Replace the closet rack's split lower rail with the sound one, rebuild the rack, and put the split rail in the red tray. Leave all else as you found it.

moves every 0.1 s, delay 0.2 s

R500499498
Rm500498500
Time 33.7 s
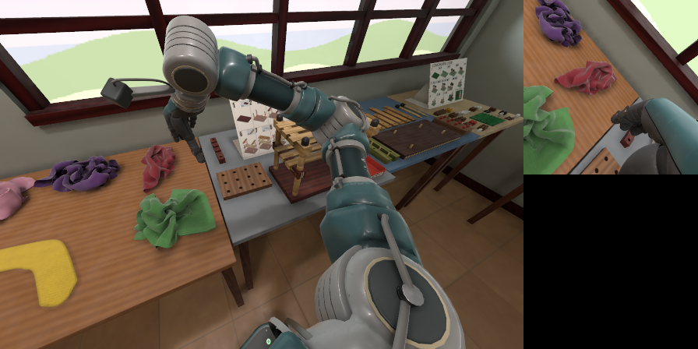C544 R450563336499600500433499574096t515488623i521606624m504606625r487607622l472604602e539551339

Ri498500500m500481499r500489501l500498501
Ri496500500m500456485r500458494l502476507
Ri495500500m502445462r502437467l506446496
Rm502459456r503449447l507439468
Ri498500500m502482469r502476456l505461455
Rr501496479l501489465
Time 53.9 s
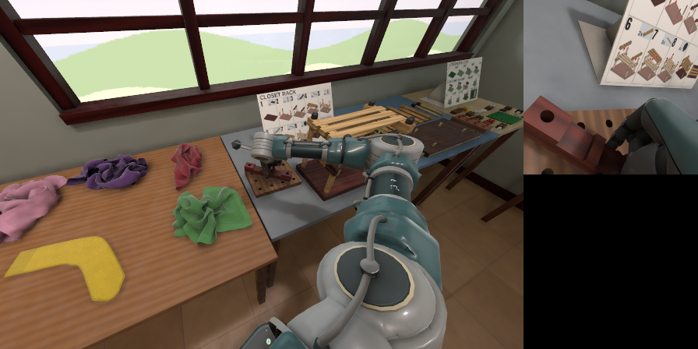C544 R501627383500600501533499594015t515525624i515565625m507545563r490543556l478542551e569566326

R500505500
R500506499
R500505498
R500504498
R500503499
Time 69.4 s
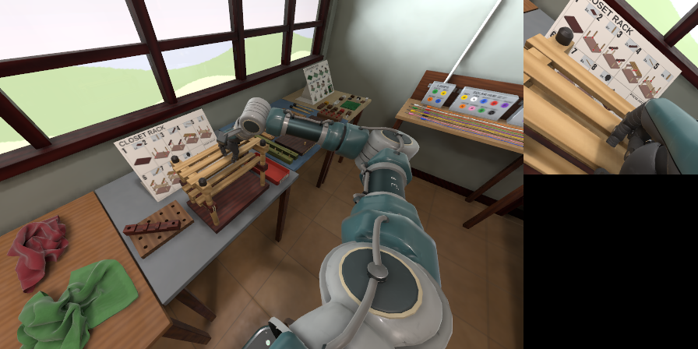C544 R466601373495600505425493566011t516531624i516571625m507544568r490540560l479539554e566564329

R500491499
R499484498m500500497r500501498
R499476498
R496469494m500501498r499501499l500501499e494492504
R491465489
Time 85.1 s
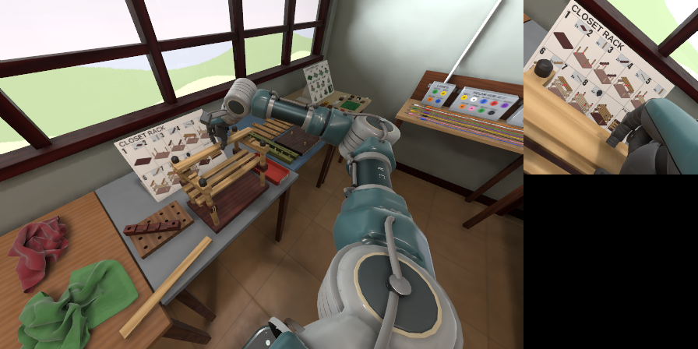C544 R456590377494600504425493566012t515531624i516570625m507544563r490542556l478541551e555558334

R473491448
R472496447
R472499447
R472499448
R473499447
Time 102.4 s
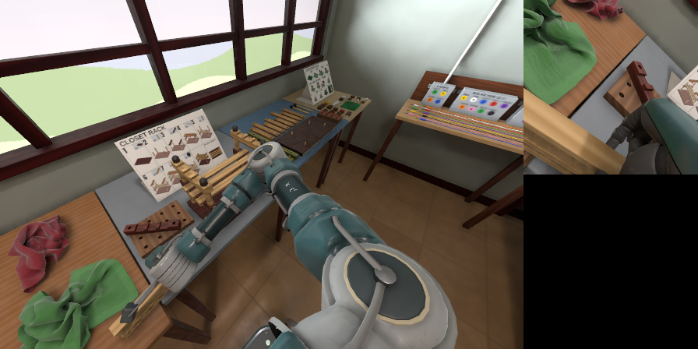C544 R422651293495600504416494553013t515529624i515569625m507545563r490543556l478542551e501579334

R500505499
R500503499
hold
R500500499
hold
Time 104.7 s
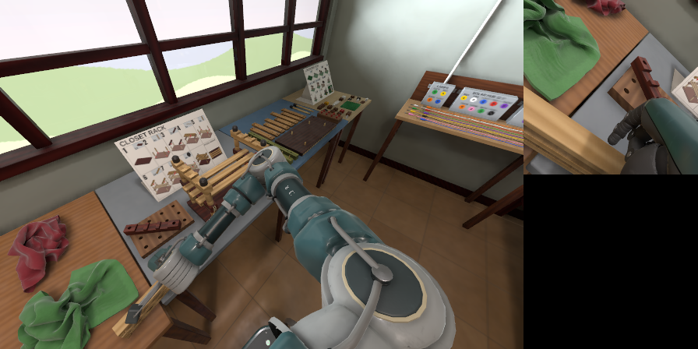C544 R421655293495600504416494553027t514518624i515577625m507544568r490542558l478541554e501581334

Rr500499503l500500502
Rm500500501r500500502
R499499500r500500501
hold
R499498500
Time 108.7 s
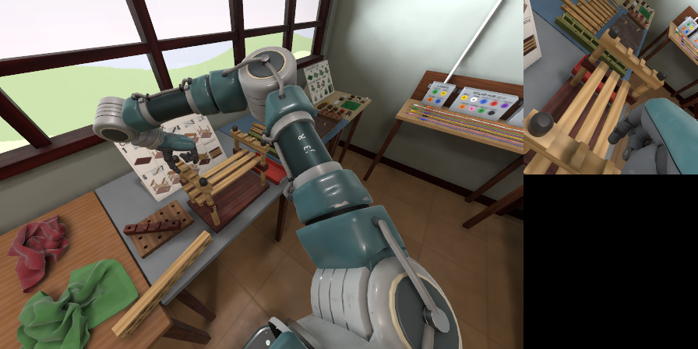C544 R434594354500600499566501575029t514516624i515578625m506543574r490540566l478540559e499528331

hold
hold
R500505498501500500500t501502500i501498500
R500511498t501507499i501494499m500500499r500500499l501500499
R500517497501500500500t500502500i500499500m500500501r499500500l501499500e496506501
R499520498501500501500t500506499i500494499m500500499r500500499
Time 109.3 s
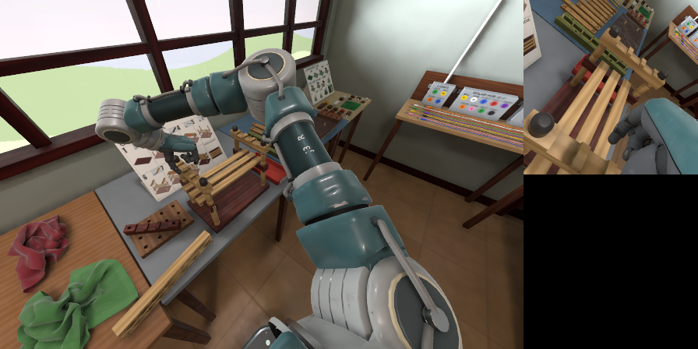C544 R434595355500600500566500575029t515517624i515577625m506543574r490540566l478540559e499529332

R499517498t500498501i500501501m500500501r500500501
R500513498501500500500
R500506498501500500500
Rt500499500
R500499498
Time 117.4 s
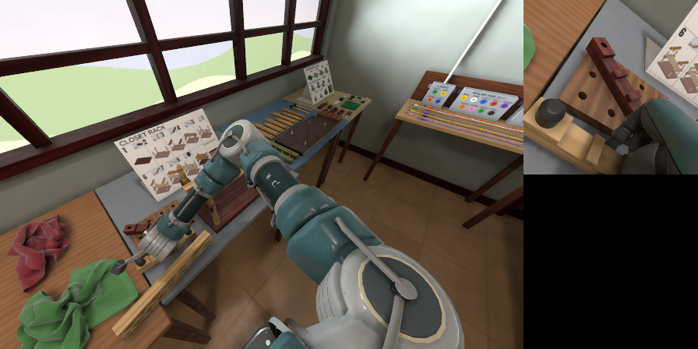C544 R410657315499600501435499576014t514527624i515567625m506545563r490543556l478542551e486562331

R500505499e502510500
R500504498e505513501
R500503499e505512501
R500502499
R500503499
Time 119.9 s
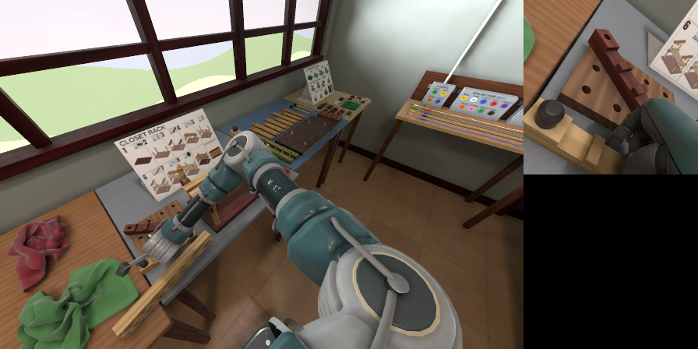C544 R410662316498600501436498577019t514523624i515570625m506545563r490543556l478542551e488568331

Rm500500506r500498507l501498506
Rm500500506l500499503
R499499499m500499505r500501503l500500503
Rm500499504r500500502l500500502
R499499500m500500502r500500502
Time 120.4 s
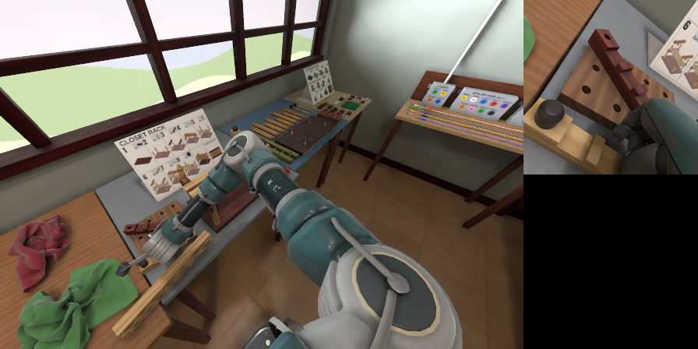C544 R410662316498600501436498577021t514522624i515572625m506544571r490541563l478540556e488568331

R500497500m500500502r500499503
R500494499r500499501l501500501
R500488499r500499501
R501482501
R504474507501499500500l500499501e509481506
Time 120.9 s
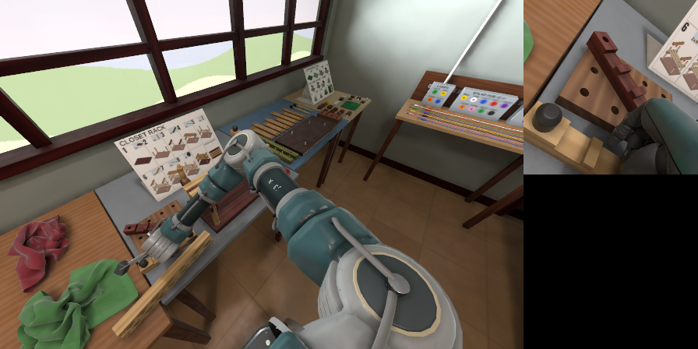C544 R410660316498600501436498577021t514522624i515572625m506543574r490540566l478540558e488568331

R509467514e517475509
R513460522501498500500e526470512
R516457527500498501500e532468511
R517456529500498501500e537467510
R517455529501497500500e537469507
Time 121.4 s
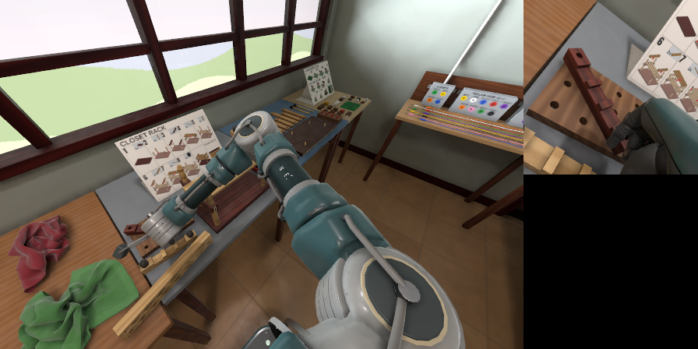C544 R413648321498600502435497576021t514522624i515572625m506543574r490540566l478539559e495558335

R517454529501497500500e536472504
R516454529501497500500e537473502
R517455529501497501500e538476500
R516455529501497501500e536478498
R518459528501497500500e535482497
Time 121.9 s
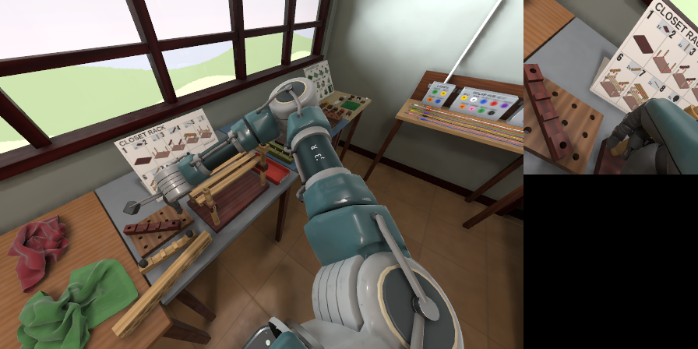C544 R422624337497600503432496573021t514522624i515572625m506543574r490540566l478539559e513542338

R520465526501497500500e534487496
R525472526501497500500e537493496
R533478528501497501500e544505496
R540486531e549517496
R545497531501498501500e549519493
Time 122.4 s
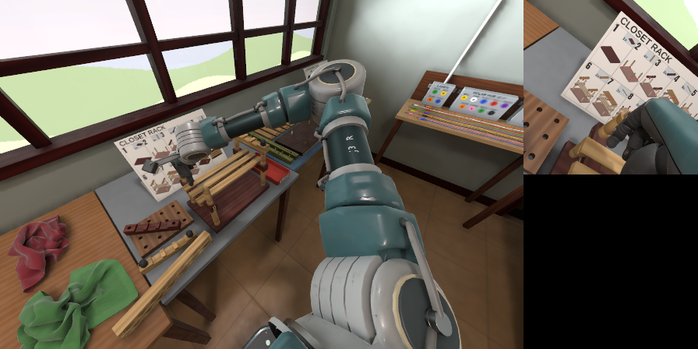C544 R433604353496600504428494569021t514522624i515572625m506543574r490540566l478539559e532534337

R546507529501498500500
R545516525501498500500
R542521521e536527490
R537524517e530524490
R528523513e521517492
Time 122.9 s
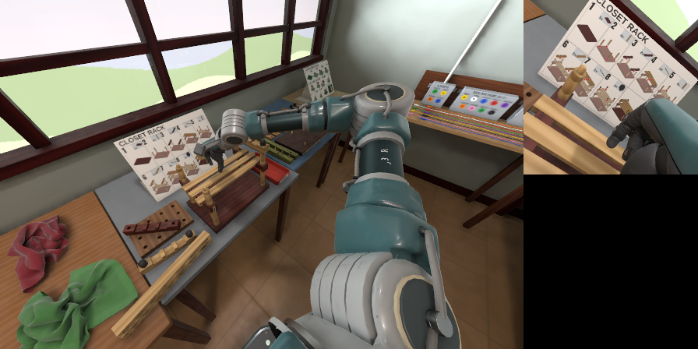C544 R455606368495600505425493566021t514522624i515572625m506543574r490540566l478539559e554542333

R516520506e509507496
R507513502e505504498
R502506499
hold
R500500498
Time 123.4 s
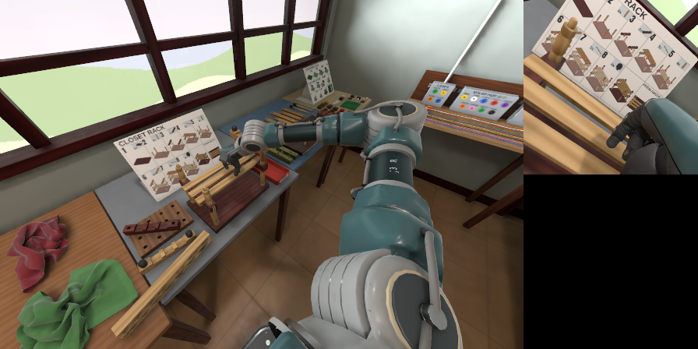C544 R465616373495600505425493566021t514522624i515572625m506543574r490540566l478539559e563549330

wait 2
R500504499
R501509499
R501516499
R501518499
R501517499501500500500
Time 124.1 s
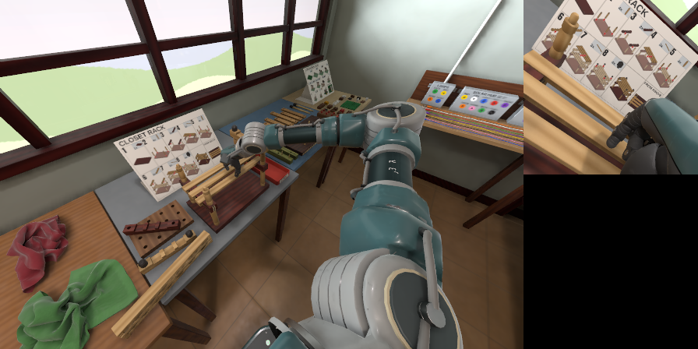C544 R466618373495600505425493566021t514522624i515572625m506543574r490540566l478539559e563550330

R501512499
R501506498
R500502498
hold
hold
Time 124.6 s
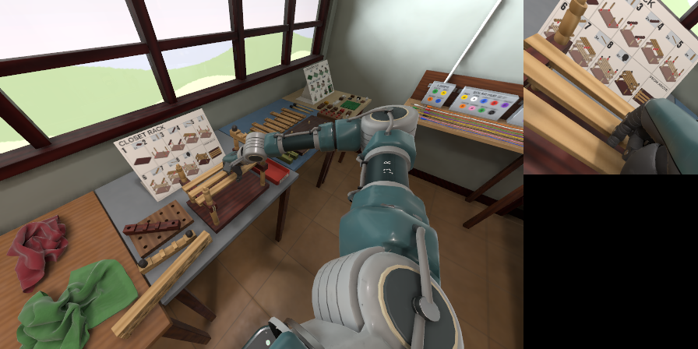C544 R466625373495600506425493566021t514522624i515572625m506543574r490540566l478539559e562552331

hold
Rt500505500
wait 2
Rt500504500
Rt500504500
hold
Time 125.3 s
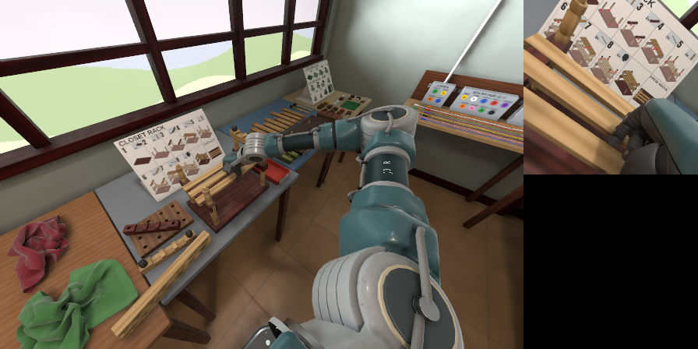C544 R466625373495600506425492566016t515526624i515572625m506543574r490540566l478539559e562552331

Rt500501500
Rt501504499i501495499m500501499
Rt501509497i501489498m500500497r500500497l501501498
Rt501513496i502485497
Rm500500497r500500497l501501497
Rm500500497r500500497
Rm500500497r500500497l501500498
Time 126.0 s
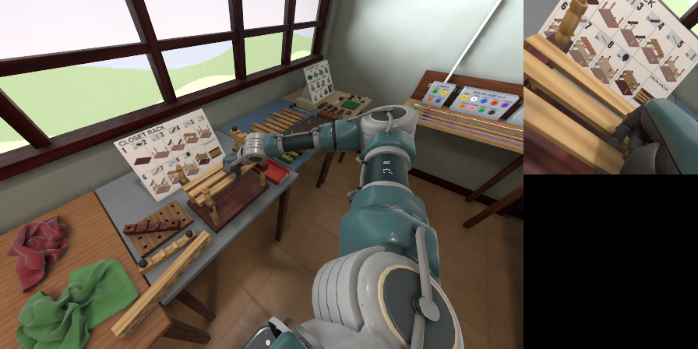C544 R466625373495600506425493566012t515530624i515570625m506543572r490540564l479540557e562552331

Rm500500497r500500497l500500498
Rm500500497r500500497l500500498
hold
R500497498m500500497r500501497l500501498
R500492498
R500486498
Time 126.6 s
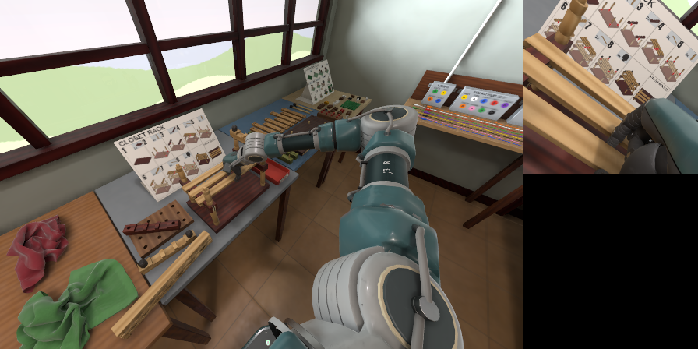C544 R466625373495600506425492566012t515530624i515570625m506543566r490540559l479540554e562552331

R500479498m500501498r500501499l500501498
R497476496
R492479492
R483487485m500501499r500501499e491491504
R475494478
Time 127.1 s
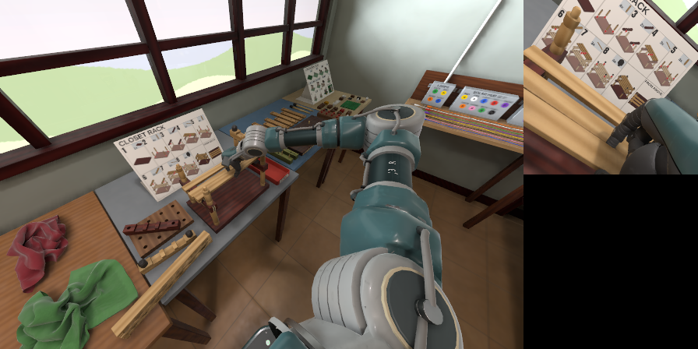C544 R466618373495600506425492566012t515530624i515570625m506544563r490541557l478542551e564551330

R470497475
R469496476
R469490481
R468481488500499500500
R465474490
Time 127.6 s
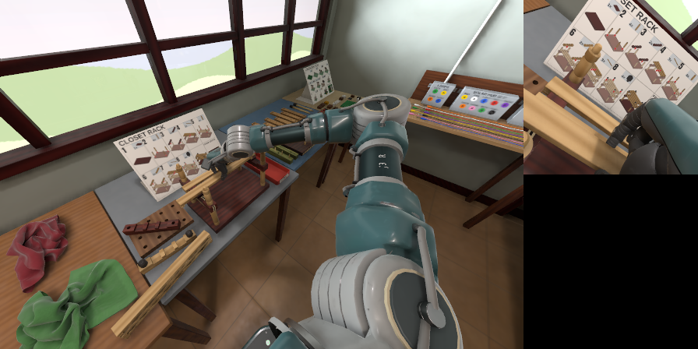C544 R456615365495600506425492566013t515530624i515570625m506545562r490542556l478542551e555547334

R460471487500498500500e464482507
R457474478500498500500e462480505
R459481468500498500500e462485504
R464491459500497500500e464490502
R470500453
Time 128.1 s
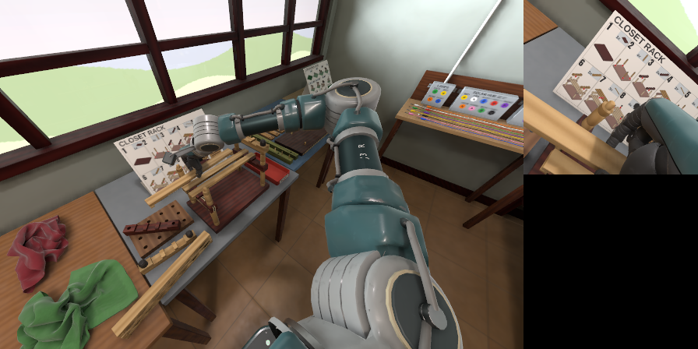C544 R438604358495600505424493564013t515530624i515570625m506545562r490542556l478542551e539540337

R475507450500497500500
R478512448500497500500
R480514448500497500500e465502499
R481515447500497500500t502513497r499501500e462502497
R483516447500497500500e462504496
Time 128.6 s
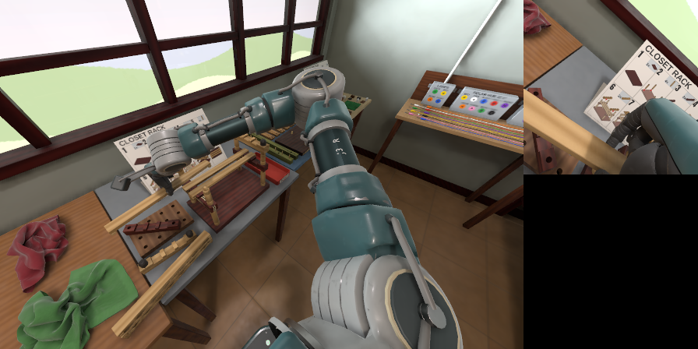C544 R420603334495600505421493561013t515530624i515570625m506545562r490542556l478542551e521537338

R486520448500497500500e462509495
R492525451
R500533455499498500500
R509539462499498500500
R517544470500497500500e488529500
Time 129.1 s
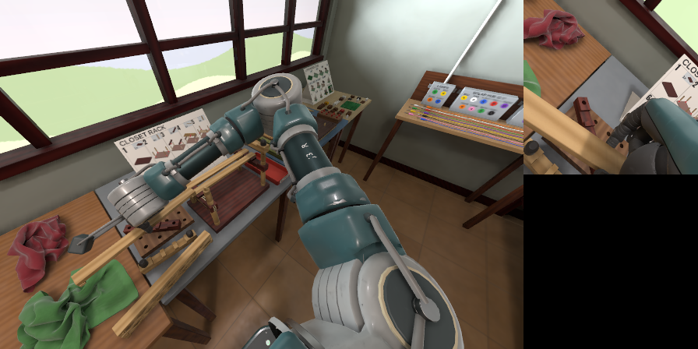C544 R413613309494600505418493557013t515530624i515570625m506545562r490543556l478542551e502540336

R520544476e493529501
R519540481500498500500e496530500
R514534486
R509526492e497519498
R504517496
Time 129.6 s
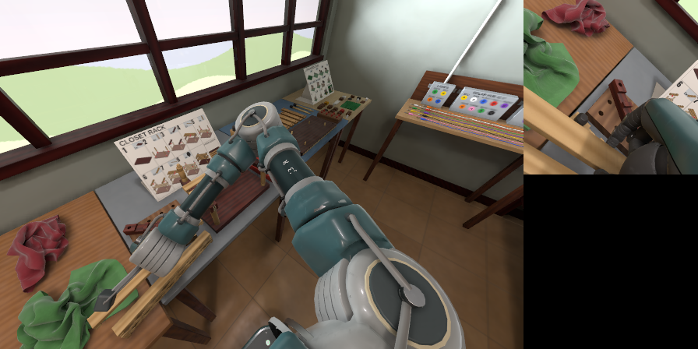C544 R420634294494600504416493554013t516530624i515570625m506545562r490543556l478542551e495555335

R501507498
hold
hold
R499503500
R498506501499500499500
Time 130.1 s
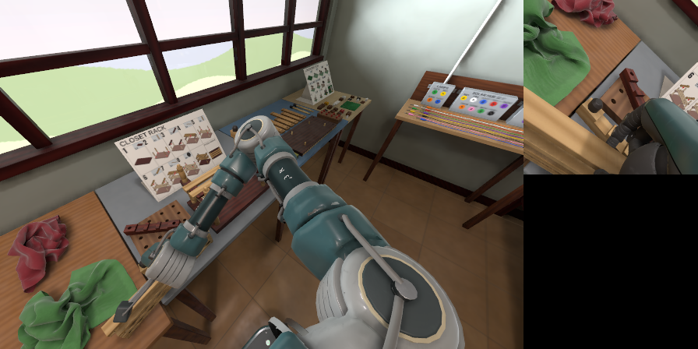C544 R422643293494600504416493553013t516530624i515570625m506545562r490543556l478542551e495561335

R499510500
R500510499
R500510499
R500508499
R500506498
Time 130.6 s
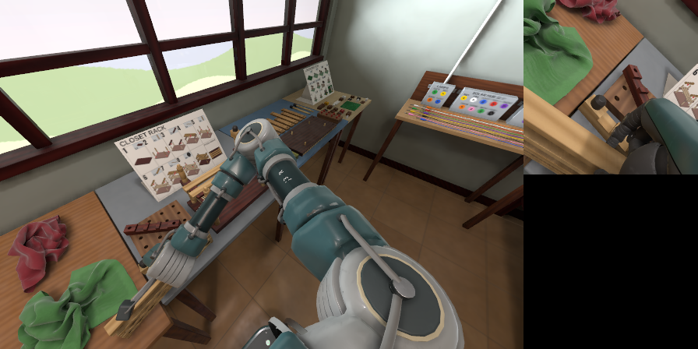C544 R422646293495600503416494553013t516530624i515570625m506545562r490543556l478542551e495563335

R500505498
R500503499
hold
R500500499
hold
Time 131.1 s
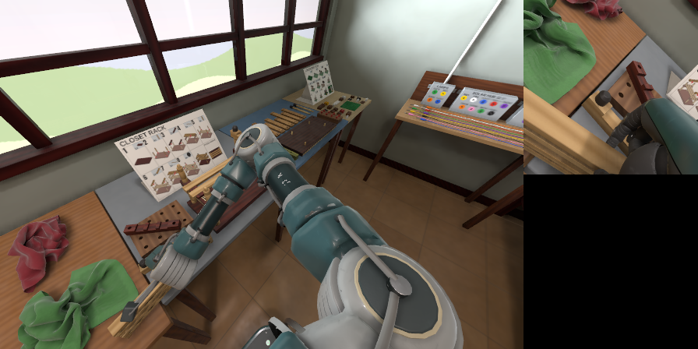C544 R422650293495600503416494553013t516530624i515570625m506545562r490543556l478542551e494566335

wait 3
R500501499
hold
hold
Rt500510497i501490498
Rt500503499i500497499
R499501500t500499500i500501500
Rt500499500i500501500
Rt500499500i500502500
Rt500498500i500502500
Rt500497500i500503500
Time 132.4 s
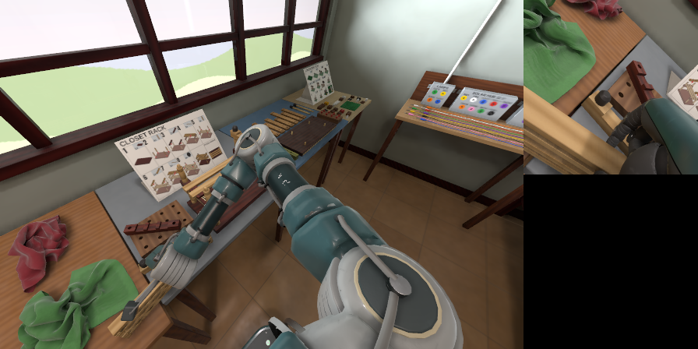C544 R421650294495600503416494553015t515528624i515571625m506545562r490543556l478542551e494566335

Rt500497500i500502500m500500501r500500501l500500501
Rt500495500i500500501m500499505r500499502l500498504
Ri500498500m500498507r500498506l500499503
R500499499m500498508r500499504l501499504
Rm500500506
R499498499m500500504r500500502
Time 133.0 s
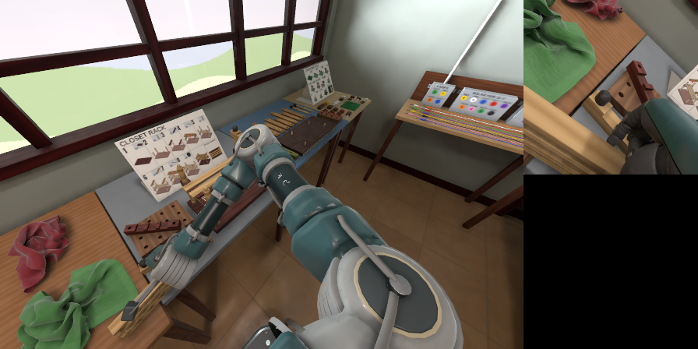C544 R422650294495600503416494553021t515523624i515574626m506544565r490542558l478541553e494566335

R499495499l500500502e498493500
R499490499r500500502
R500484501m500500501r500500502l500500502
R501478506r500500502
R502473517r500500502
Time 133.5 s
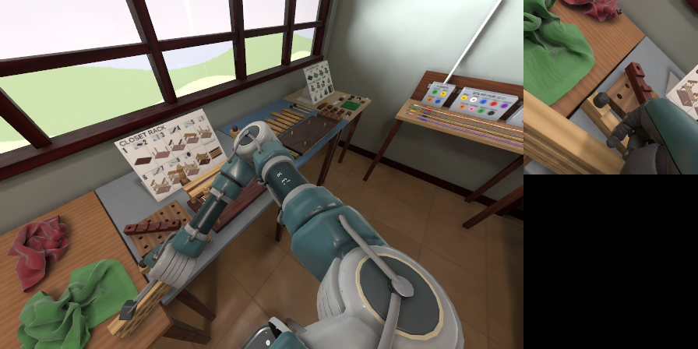C544 R421649294495600503416494553021t515522624i515572625m506543573r490541563l478540557e494564335

R502470528l501499501
R502466537r500499501e532467508
R503464542e535465506
R503463543501501500500l500500501e535468504
R504463543501502500500e533475501
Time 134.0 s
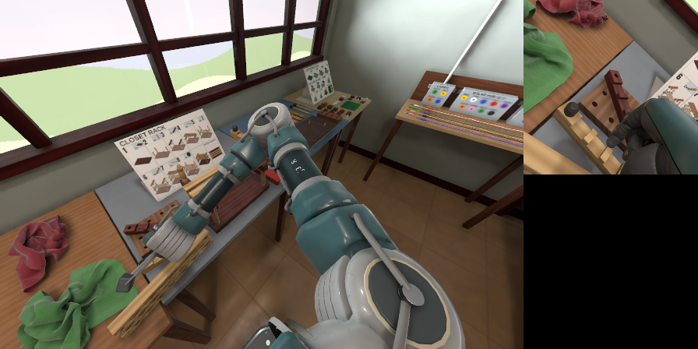C544 R422634304495600503416494553021t515522624i515572625m507543574r490541566l479539559e504553338

R505463543500502500500e533475499
R508463543500503500500
R510463543501503500500
R512465543501503500500
R515469545501503501500
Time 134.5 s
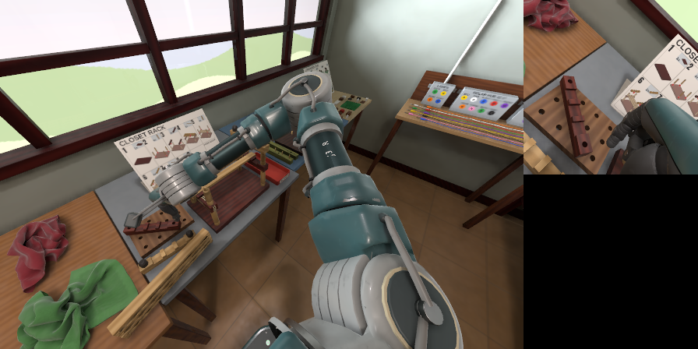C544 R425615327495600503417494556021t515522624i515572625m507543574r490540566l478539560e521538338

R519474546500503501500e530493495
R524483547500504500500
R527490548501504500500
R531501546501503500500
R533509544501503500500e529520498
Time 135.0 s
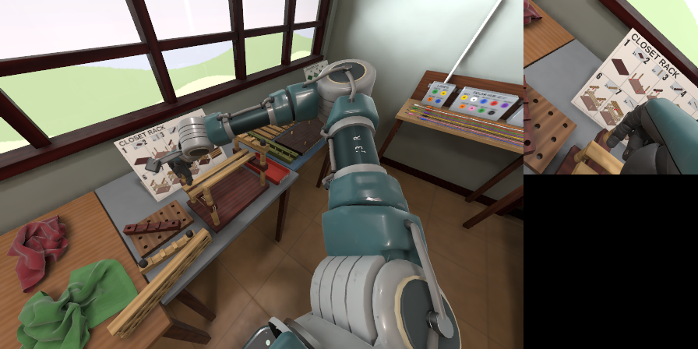C544 R433601350494600504421493561021t515522624i515572625m507543574r490540566l478539560e536534336

R535518541500503500500
R534523537501503500500
R531525531501502500500
R527525524501502500500
R518522515
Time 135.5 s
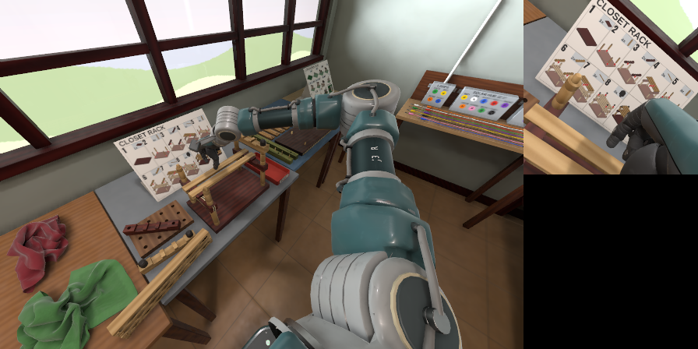C544 R448605371495600504424493564021t515522624i515572625m507543574r490540566l478539560e550542335

R510517507
R503510501
hold
hold
hold
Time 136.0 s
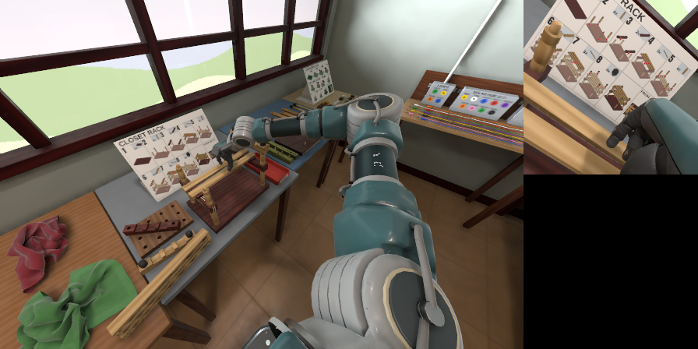C544 R458617381495600505425493566021t515522624i515572625m507543574r490540566l478539560e554547334

hold
hold
R500498498
hold
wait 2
R500504498
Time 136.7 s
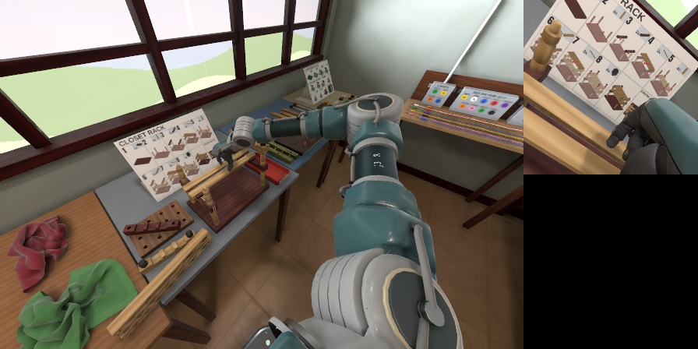C544 R458617381495600506425492566021t515522624i515572625m507543574r490540566l478539560e554547334

R499510498
R499516498
R499517498
R500515498
R500510498
R500505498500500500500
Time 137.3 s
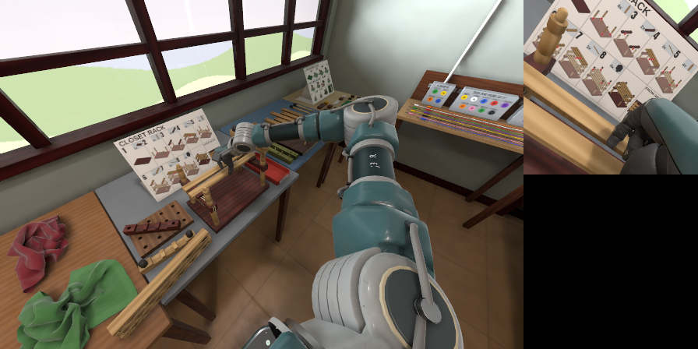C544 R458622381495600505425493566021t515522624i515572625m507543574r490540566l478539560e553549335

hold
R499500498
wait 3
Rt500503500i500499500
Rt500505500i500496500
Ri500501500
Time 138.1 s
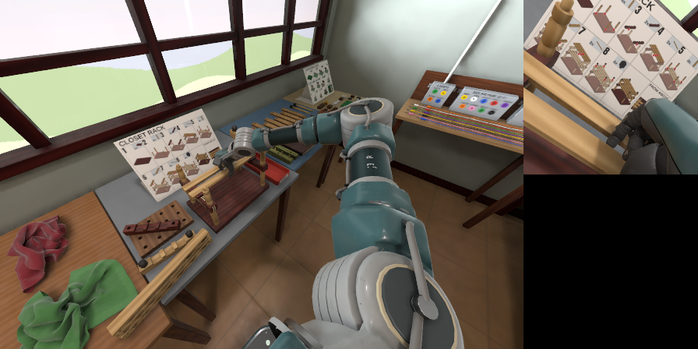C544 R458625381495600505425493566021t515522624i515572625m507543574r490540566l478539560e552550335

Rt500504500
Rt500504500i500502500
Rt500504500
Rt500504500
Rt500502499i500498500
Rt500506498i501492499m500500499r500500498l501500498
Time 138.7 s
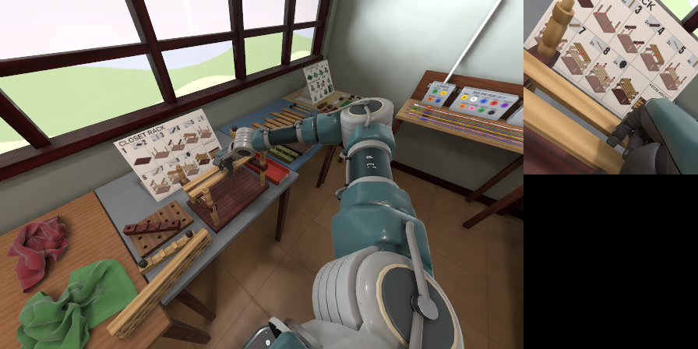C544 R458625380495600505425493566014t515529624i515572625m507543574r490540566l478539560e552550335

Rt501511496i502486497m500500497r500500497
Rt501513496l501500497
Ri501487497m500500497r500500497
Rt501513497m500500497r500500497l501500498
Rm500500497l500500498
Rm500500497r500500497l500500498
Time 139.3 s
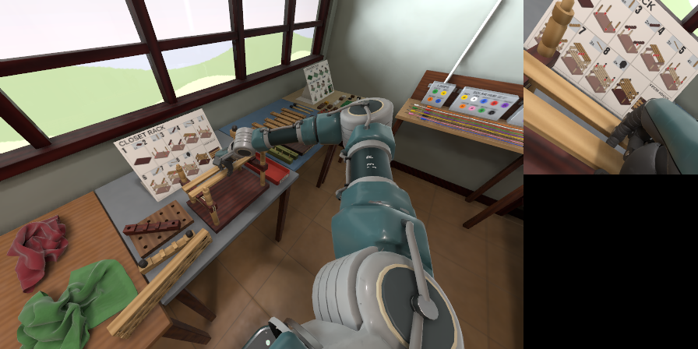C544 R458625380495600505425493566012t515530624i515570625m507543570r490540562l479539557e552550335

hold
R500498498m500500497r500501497l500501498
R500494498
R500488498
R500481498m500501498r500501498l500501498
R499476497
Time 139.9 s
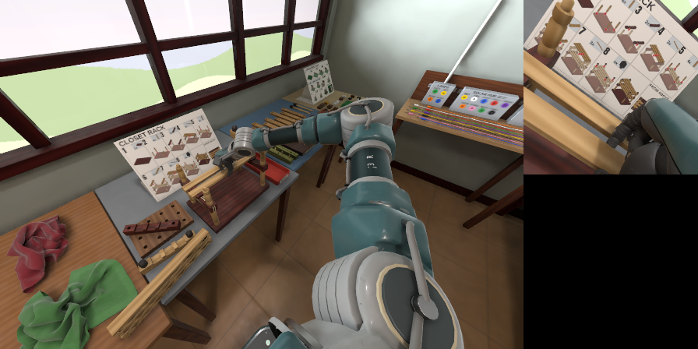C544 R458625380495600505425493566012t515530624i515570625m507543565r490540558l478540553e552550335

R494478492
R488484485m500501499r500502499
R479493475
R473496469e483493505
R471494467
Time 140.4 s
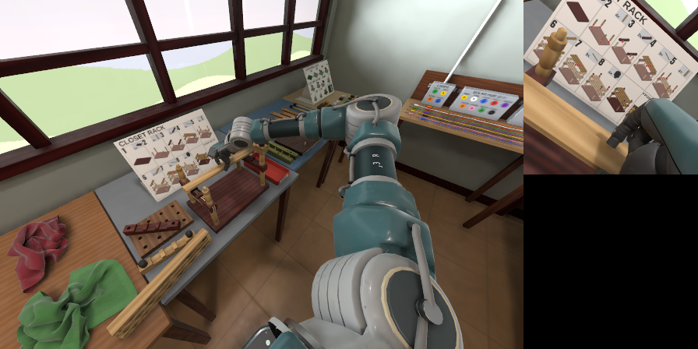C544 R455616378495600505425493566012t515530624i515570625m507544563r490542556l478541551e553548334

R472487469500499500500
R473478470
R471469469500498500500
R469466466500497500500e476482502
R467468462500496500500e473479501
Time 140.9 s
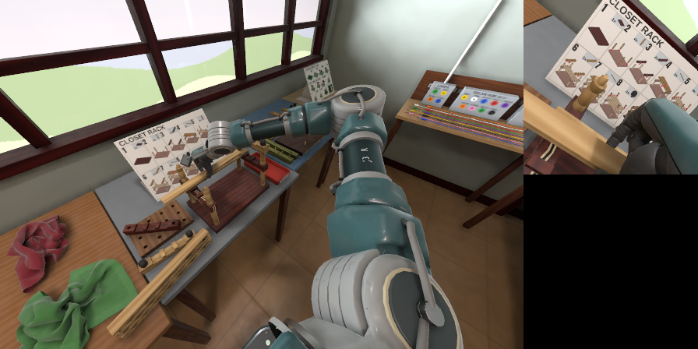C544 R442610363495600505425493565013t515530624i515570625m507545563r490543556l478541551e544544337

R467475458500496500500e469481500
R468483455500496500500
R470495451500496500500
R473506449500496500500
R476514448500496500500e463499499
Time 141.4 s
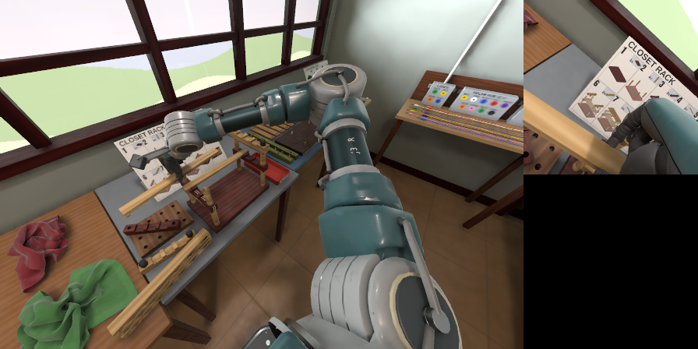C544 R426597344494600505421492561013t515530624i515570625m507545563r490543556l478541551e530535337

R480519448500496500500e463501498
R485524449500496500500e465507498
R491529450499497500500e468512498
R498534453
R503538456500499500500
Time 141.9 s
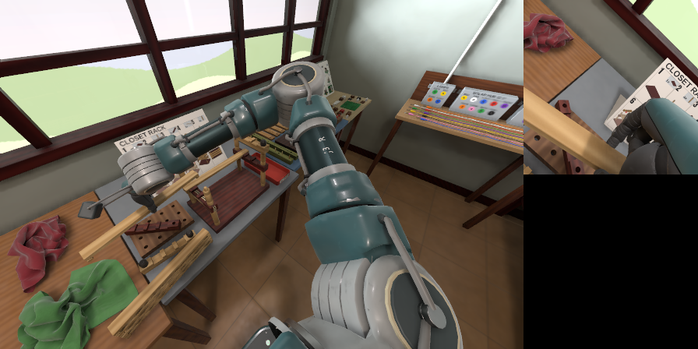C544 R415603321494600505417492556013t515530624i515570625m507545563r490543556l478541551e511535337

R510542461
R515543465e481529499
R518541471e486528499
R517536478
R511529487
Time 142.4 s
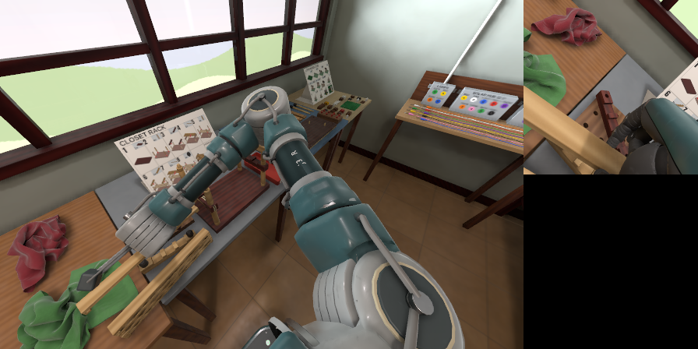C544 R417624299494600504416493554013t515530624i515570625m507545563r490543556l478541551e498547336

R505522494
R501512498
Rt500512496i502487497
hold
hold
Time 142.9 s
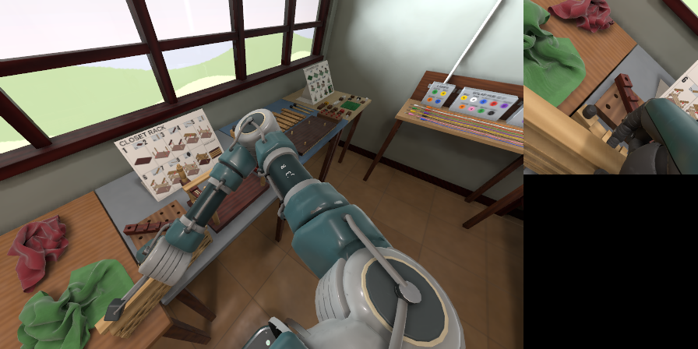C544 R422637293494600504416492554013t515530624i515570625m507545563r490543556l478541551e495557335

R500503499500499499500
R499507500500499498500
R499510499
R499510499e496504498
R500509498
